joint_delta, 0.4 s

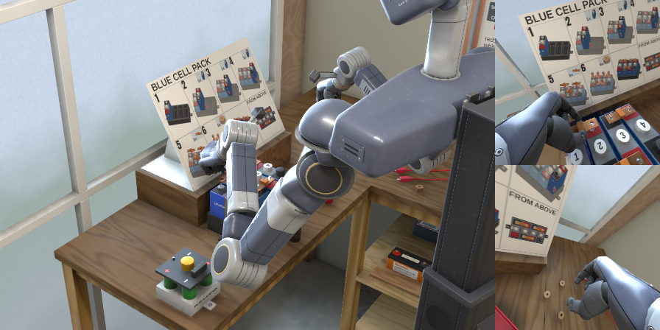R joints 25 44 -25 79 7 -83 18, 624 -296 173, 0 0 -100, 96 -29 1, 16, tips 15 25 124, 16 69 125, 7 43 74, -10 40 66, -21 39 60. L joints 38 34 -60 103 17 -77 56, 546 110 163, 12 -38 -92, -96 -29 0, 8, tips 15 -29 124, 16 -60 126, 7 -44 66, -10 -42 58, -22 -41 53. Torso joints 631. Base. Camera -666 954 1085, 68 -51 -52, -60 -80 1

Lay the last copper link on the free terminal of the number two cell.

Rt500500500i500500500m500500500r500500500l500500500 L507483495488487520494492t500494499i501506498m500500501r500500500l500500501 B500500500
